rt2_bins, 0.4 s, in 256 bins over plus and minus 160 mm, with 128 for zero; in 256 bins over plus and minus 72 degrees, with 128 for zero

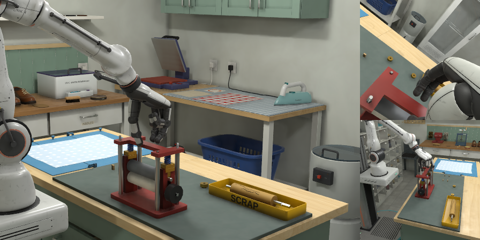R 535 -13 230, 1 -1 -100, 100 0 1, 42, tips 21 35 176, 34 98 177, 9 98 178, -14 57 91, -30 55 84. Base. Camera -561 -1324 660, 67 71 -21, 73 -68 1

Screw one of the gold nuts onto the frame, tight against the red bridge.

0 141 127 158 128 127 133 176 128 128 128 128 128 128 128 128 128 128 128 129 128 128 129 128 128 128
